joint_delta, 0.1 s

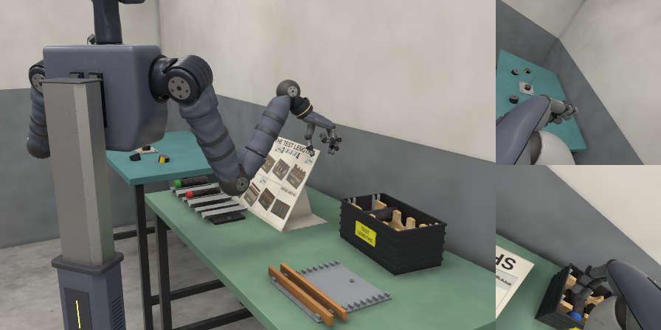R joints 19 11 34 124 -18 -108 5, 407 -506 284, -4 -9 -100, 59 -81 5, 48, tips 15 15 124, 24 78 125, 6 78 125, -10 40 66, -21 39 60. L joints 20 35 13 132 38 -71 92, 549 286 510, 68 -69 -24, -72 -70 -1, 96, tips 15 12 123, 21 -106 124, 4 -106 125, -13 -107 122, -28 -104 102. Torso joints 878. Base. Camera -1045 -837 637, 90 36 -26, 37 -93 -1

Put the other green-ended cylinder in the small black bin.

R456498462564606487453501t500500500i501500500m500500500r500500500l500500500 L502500499500500499501500 B500500500
